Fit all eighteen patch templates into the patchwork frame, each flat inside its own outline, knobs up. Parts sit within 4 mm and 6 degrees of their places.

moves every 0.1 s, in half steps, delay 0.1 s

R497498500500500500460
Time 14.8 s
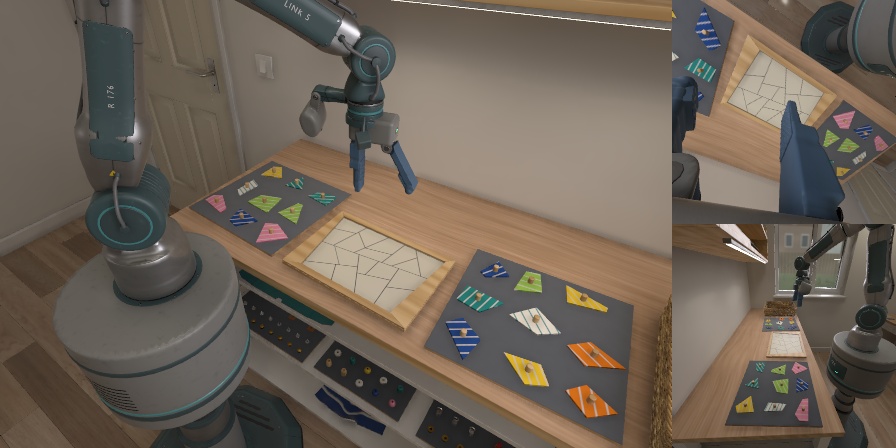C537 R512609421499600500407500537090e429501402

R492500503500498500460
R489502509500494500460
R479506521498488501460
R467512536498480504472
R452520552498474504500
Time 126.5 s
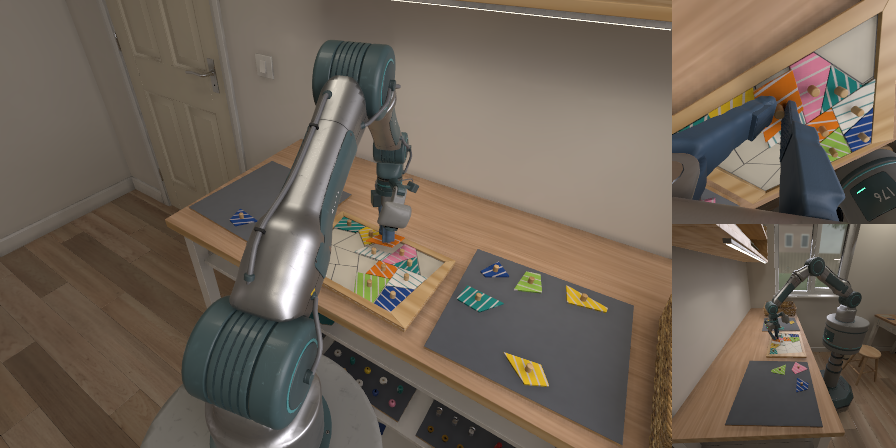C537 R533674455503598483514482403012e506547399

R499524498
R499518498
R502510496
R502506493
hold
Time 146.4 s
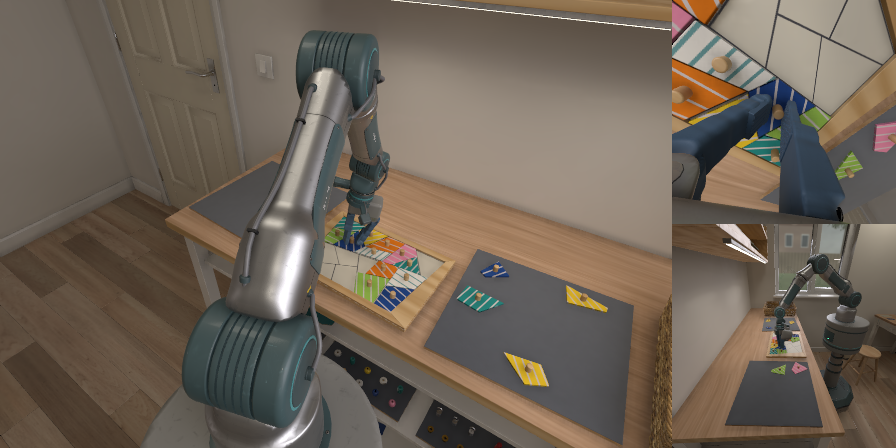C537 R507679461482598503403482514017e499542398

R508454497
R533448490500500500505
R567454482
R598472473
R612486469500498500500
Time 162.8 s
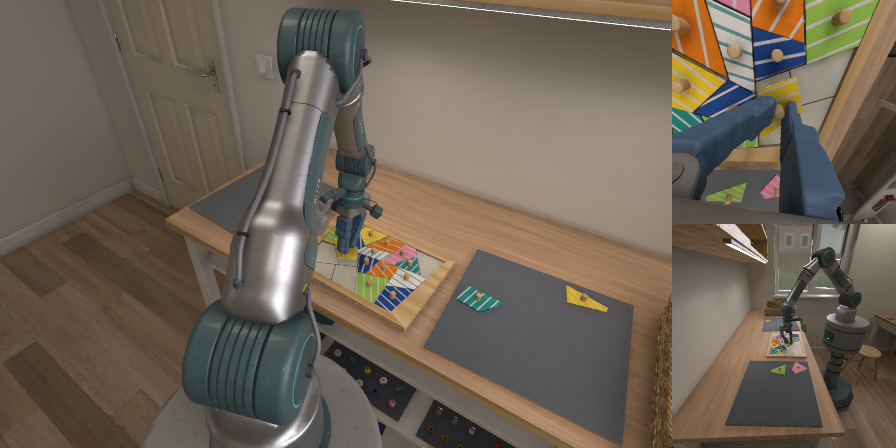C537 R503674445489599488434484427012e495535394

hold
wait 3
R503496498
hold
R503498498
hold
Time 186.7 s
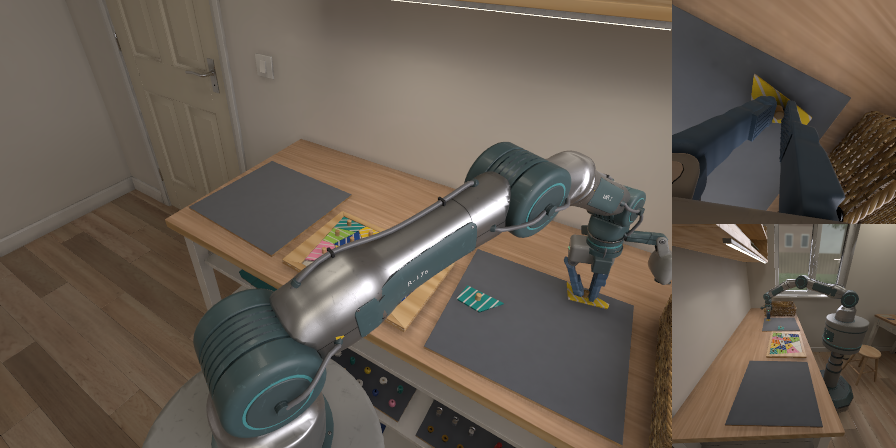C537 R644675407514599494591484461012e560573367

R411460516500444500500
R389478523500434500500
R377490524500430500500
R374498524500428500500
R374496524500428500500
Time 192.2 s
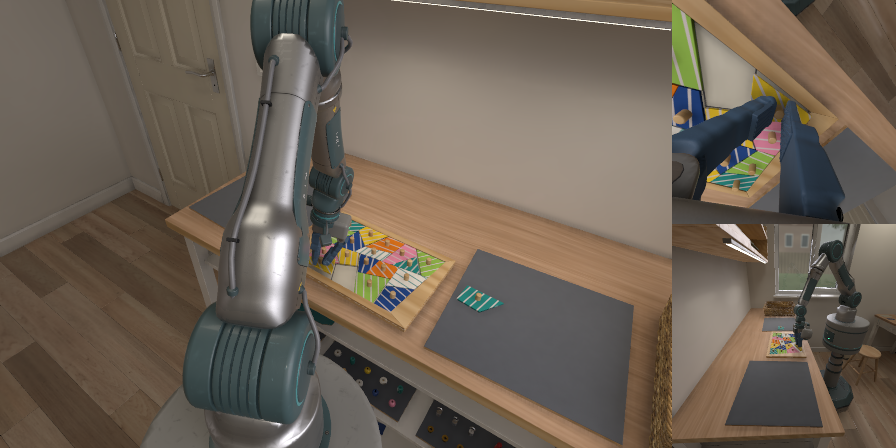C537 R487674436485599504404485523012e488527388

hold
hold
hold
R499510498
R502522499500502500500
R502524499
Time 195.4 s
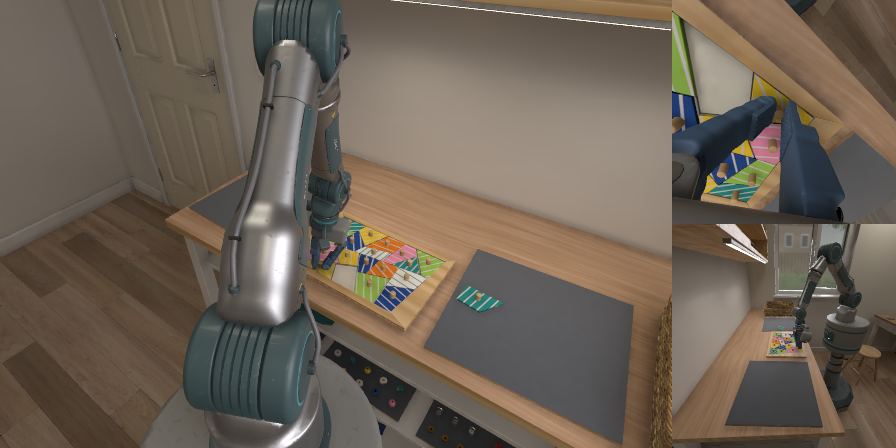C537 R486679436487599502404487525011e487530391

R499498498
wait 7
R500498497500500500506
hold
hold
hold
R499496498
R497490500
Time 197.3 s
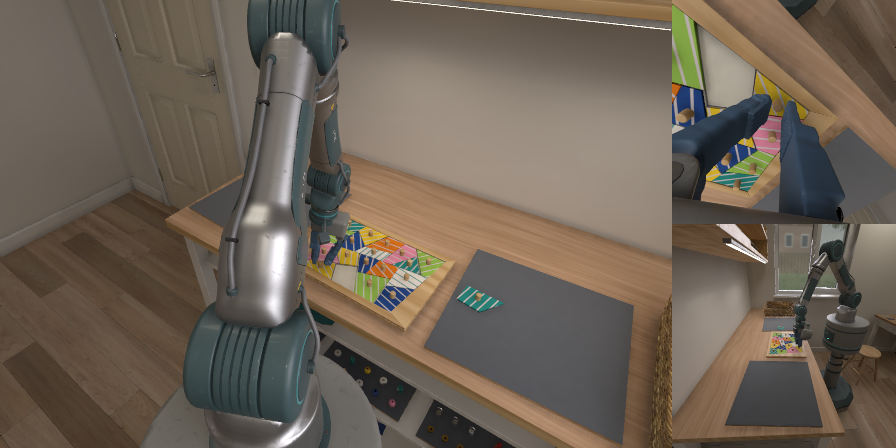C537 R488671436487599502404487523018e489524385

R611480470498482501500
R617492468500478500500
R620498466500476500500
R620498466500476500500
R620498466499478498500
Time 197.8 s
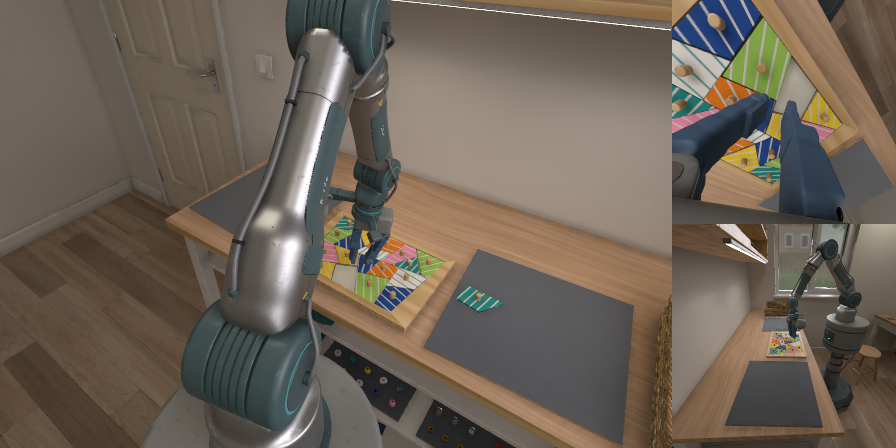C537 R513668429485599500401485507022e502524380

R620500466500478497500
R620500466500478497500
R620498466499476498500
R618498467499476498500
R617500468499478498500
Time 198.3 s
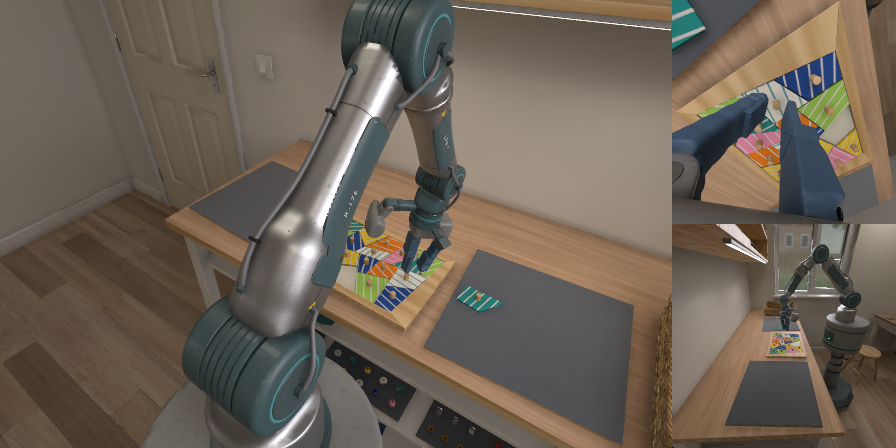C537 R544668421484599498402484487022e518528376

R612502469499478498500
R604502471502476499500
R586508477502478499500
R564514481499480498500
R537516489499484498500
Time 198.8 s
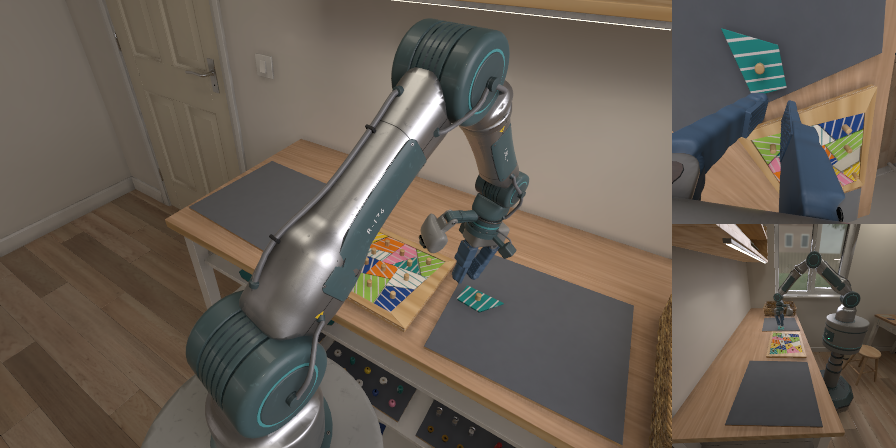C537 R574669414484599495407483466022e535538372

R516514495500490497500
R505506496
hold
hold
hold
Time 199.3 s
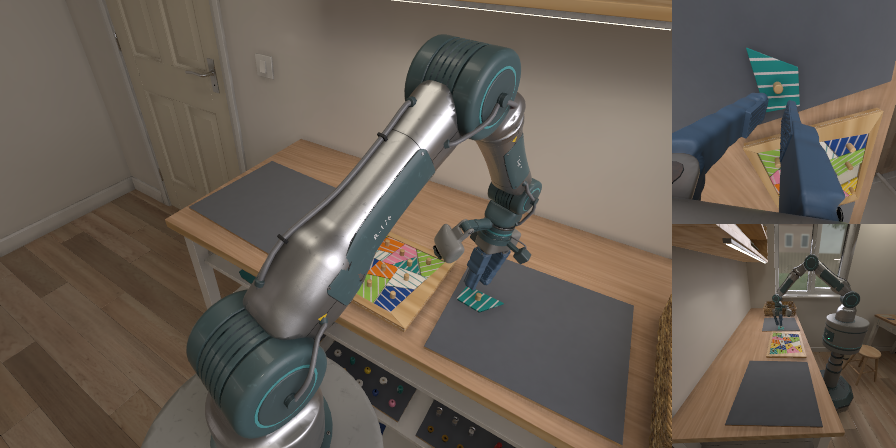C537 R577672412485599494410484460022e536539372

hold
hold
R496496501
hold
hold
R496498498
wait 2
R501504494
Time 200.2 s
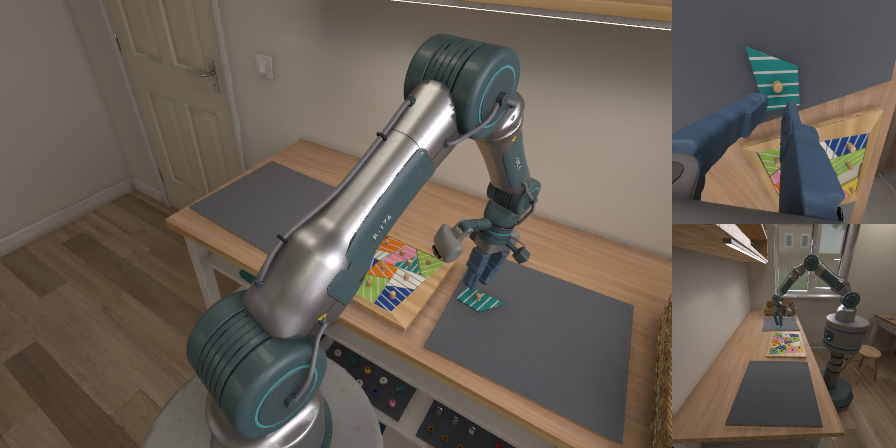C537 R577672413486599494410484460022e536539372

R506516485
R509528478
R509534475
R505530481
R501520489
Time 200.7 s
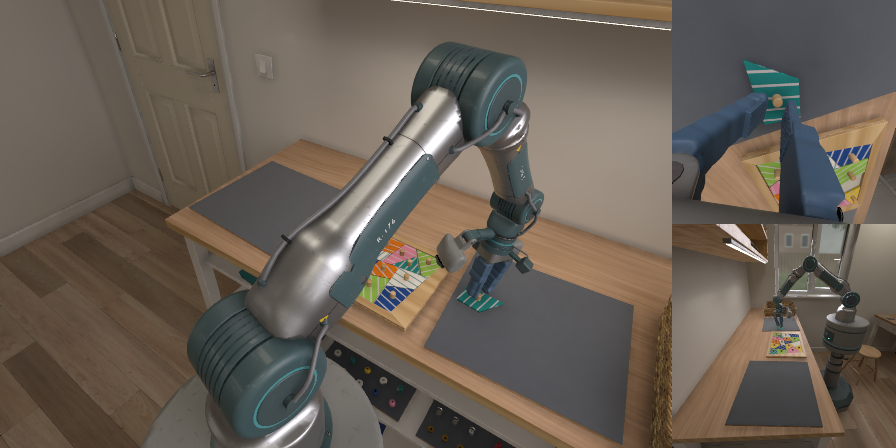C537 R579678409485599494410484460022e540543372

R499506496
hold
R499500498500500500488
hold
hold
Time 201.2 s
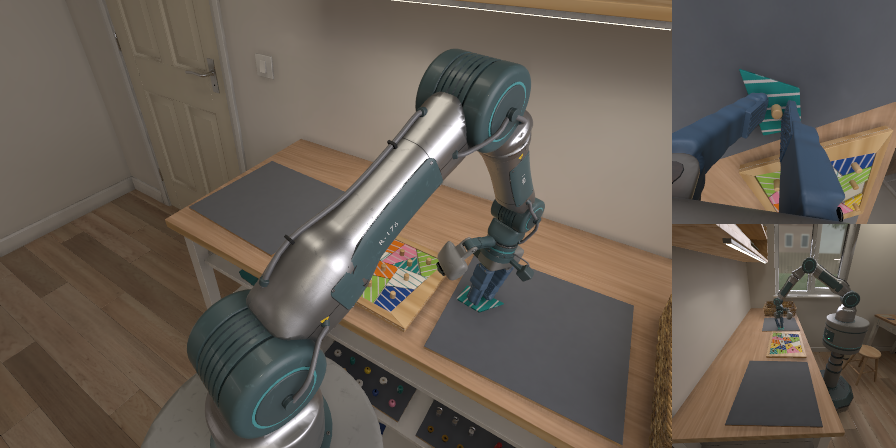C537 R580680408485599494410484460013e540544372

hold
hold
hold
R496490498500500500497
R494480499
R487462503500504500500
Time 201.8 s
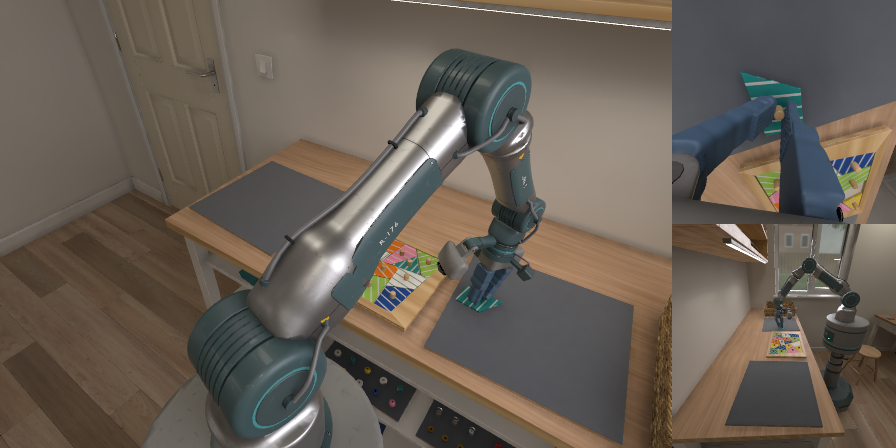C537 R579679408485599494410484461012e540543372

R470450508500510500500
R441450515500522500500
R414460523500532500500
R394476529501540502500
R386490532501542502500
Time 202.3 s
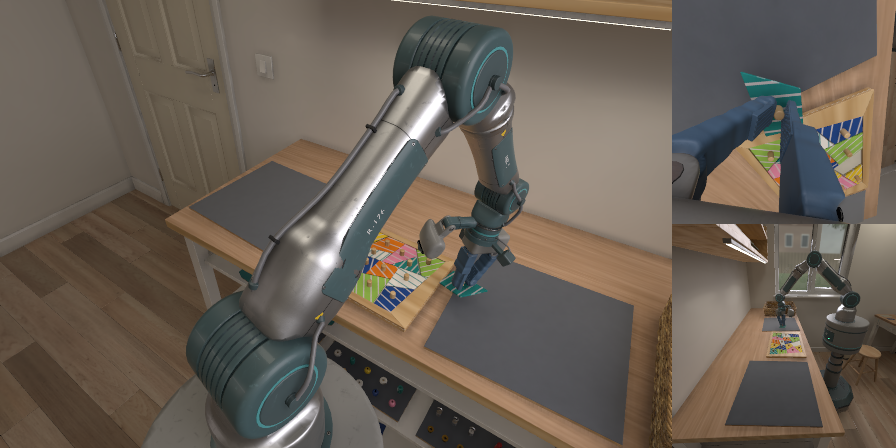C537 R563669412484599497403484481012e529532371

R383498532501542502500
R383498532501542502500
R383498532501542502500
R382498533500542503500
R382498533501542504500
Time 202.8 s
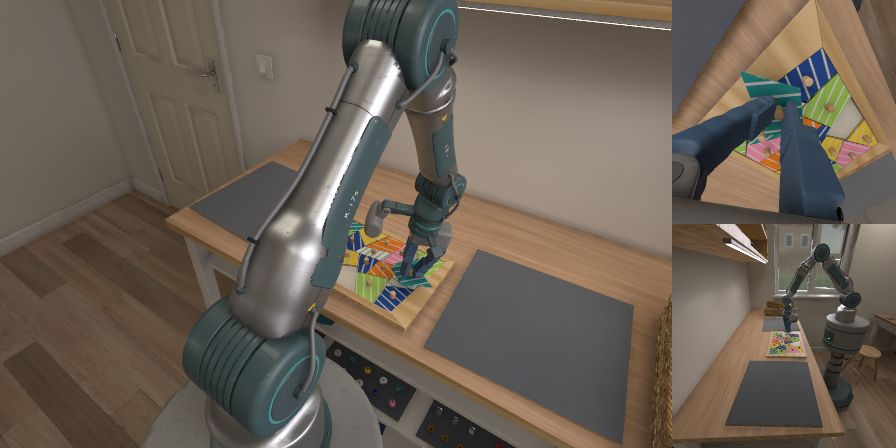C537 R534669421484599503403484518012e514525375

R384496534502542503500
R389498530501542502500
R394502529501540502500
R411510526501536502500
R433516518502528503500
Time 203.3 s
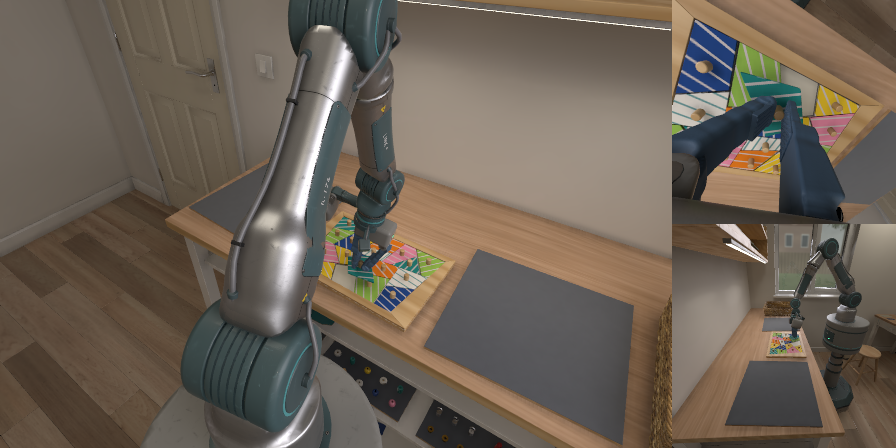C537 R507670428486599508415484551012e499522379

R461518512502518503500
R482518503
R494510499
hold
hold
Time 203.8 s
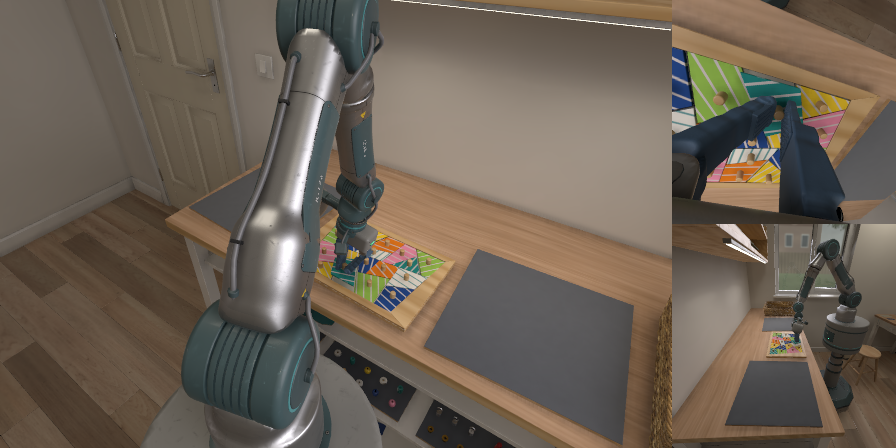C537 R502674430486598510420483557012e497524383

hold
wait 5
R502498499
hold
hold
hold
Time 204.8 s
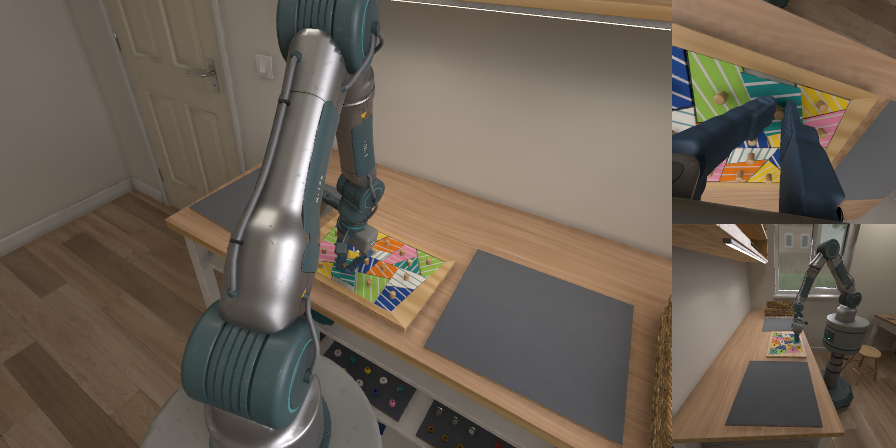C537 R502674430486598510420482557012e497524383

R499504496500502500500
R499510496
R500516497
R500516500
R499514498
R499512498
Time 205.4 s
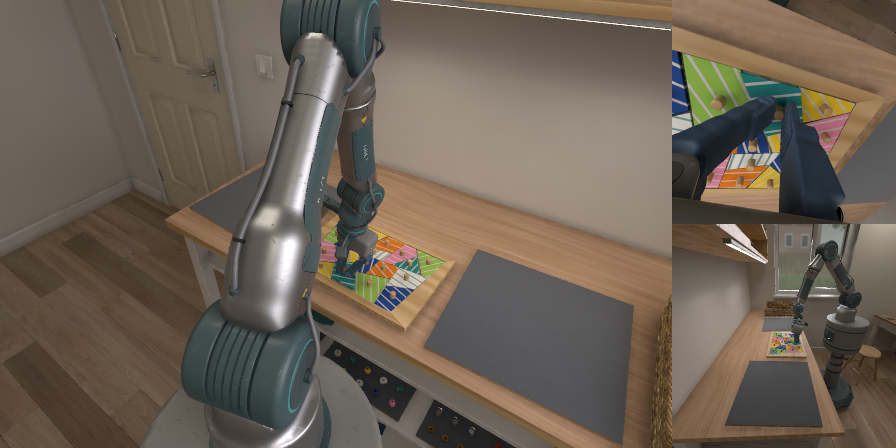C537 R502677430486598510420483558012e498526385

R500510497
R500506497
R500502497
hold
hold
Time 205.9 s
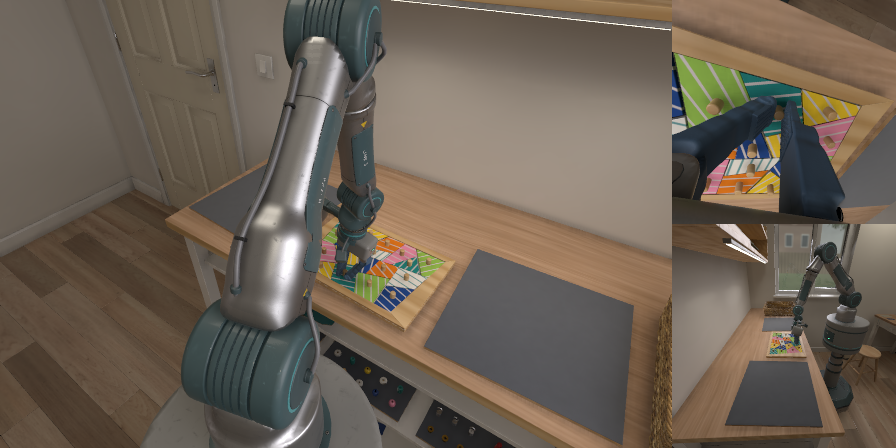C537 R502679430486598510420483558011e498528386

R499498498
hold
hold
hold
R500498497500500500505
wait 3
R499496498
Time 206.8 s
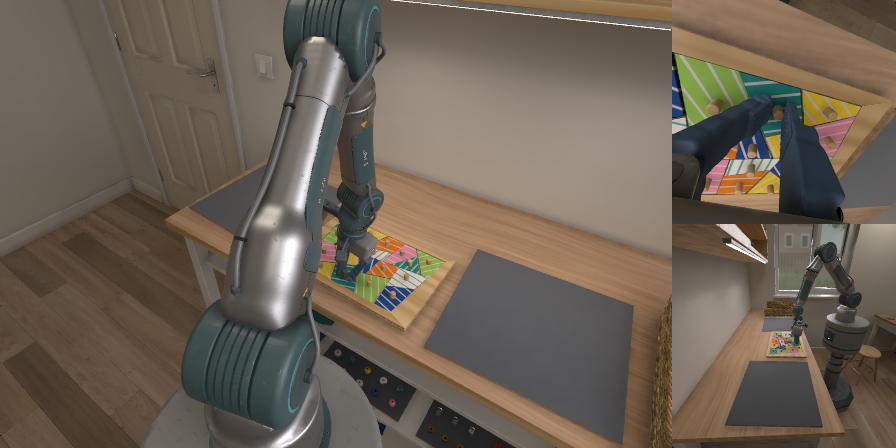C537 R502679429486599510420483558017e498528386

R497488500
R497474500
R497454500
R498436497500500500505
R494418492
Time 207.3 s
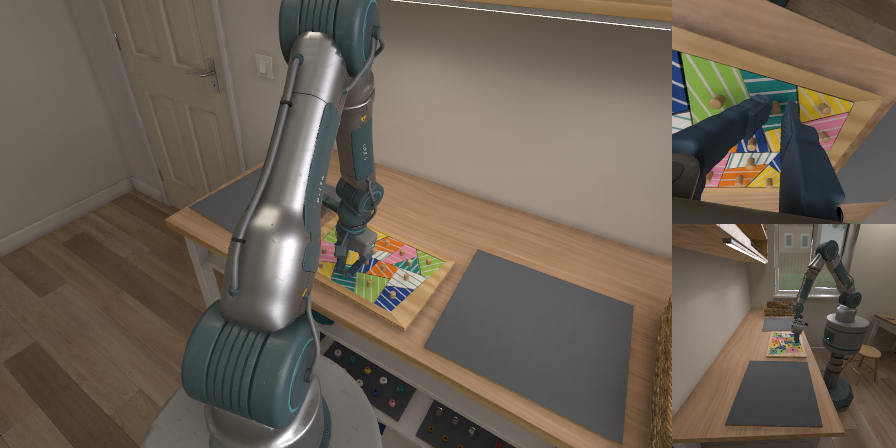C537 R502674430486598510420483558017e497525383

R489408489500500500540
R482406483500498500540
R473412475497498500540
R462422464497500500529
R450438455
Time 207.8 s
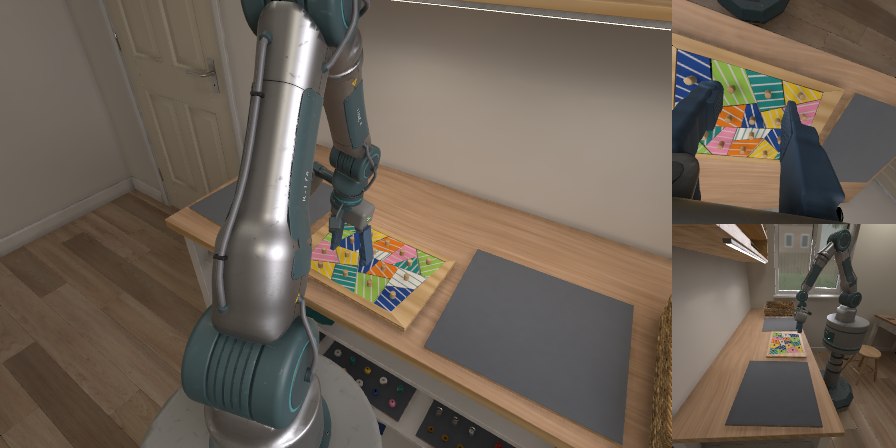C537 R497651426487599510420483558080e488509362

R439466444
R436488440
R442498444
R453498455
R467498470
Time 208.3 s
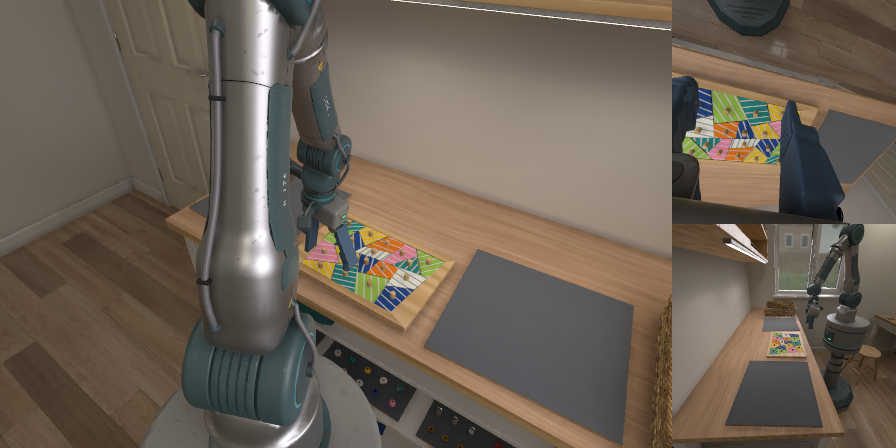C537 R484644413487599510420484558090e481504351

R481498482
hold
R499498496500500500500
hold
hold
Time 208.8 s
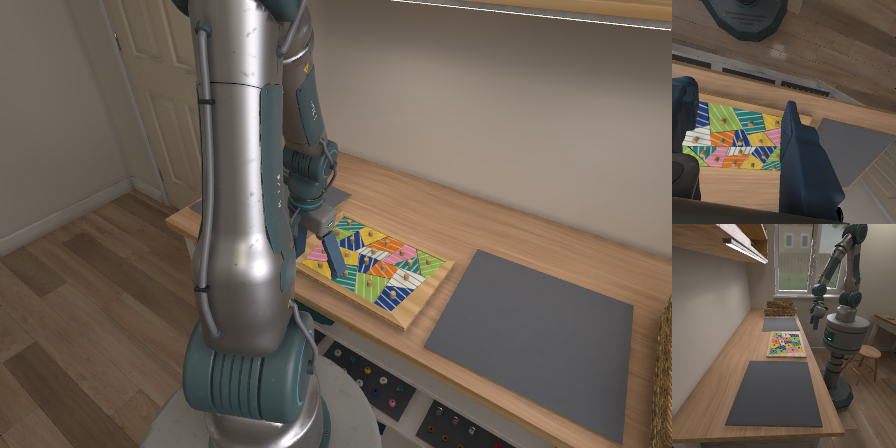C537 R480644409487599509420484558090e479503348

hold
hold
hold
hold
hold
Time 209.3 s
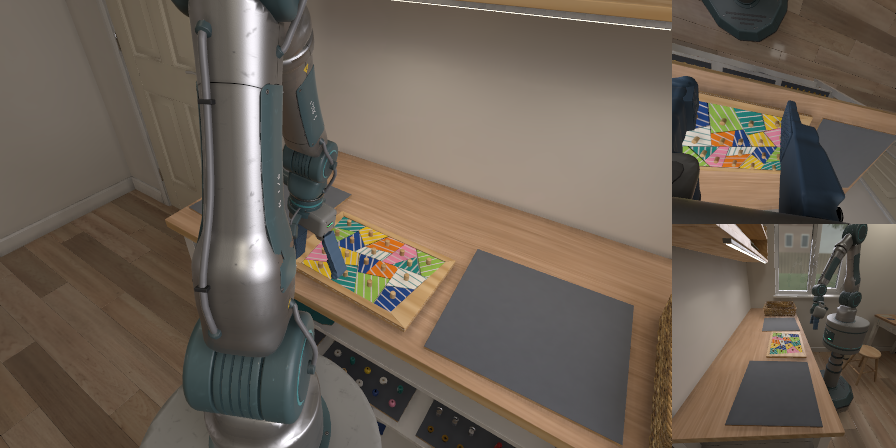C537 R479644409487599509420484558090e479503348

hold
hold
hold
hold
hold
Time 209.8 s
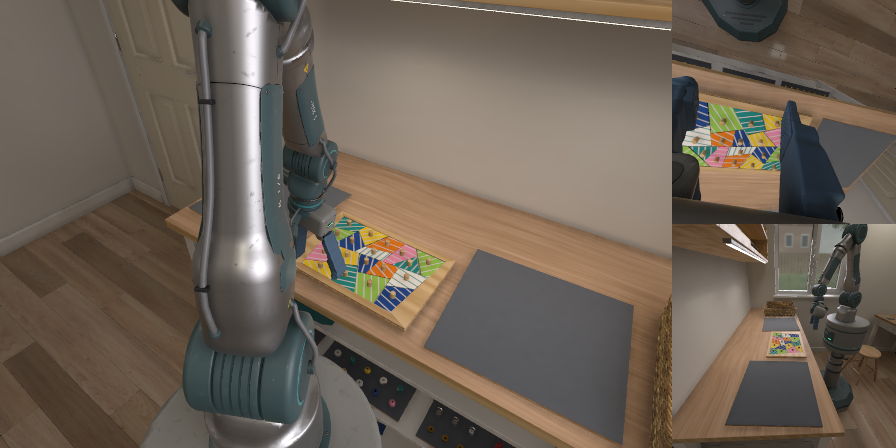C537 R479644409487599509420484558090e479503348

done
